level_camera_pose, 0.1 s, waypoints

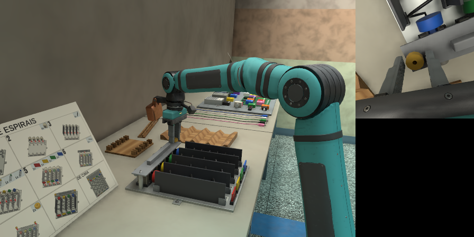R -3 419 1178, 0 100 0, -50 0 -87, 34. Base. Camera 1348, 1 27 96, 100 -2 0
R499605545500600500450500413034 B500500500

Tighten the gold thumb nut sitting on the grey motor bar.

R499605545500600500548500412034
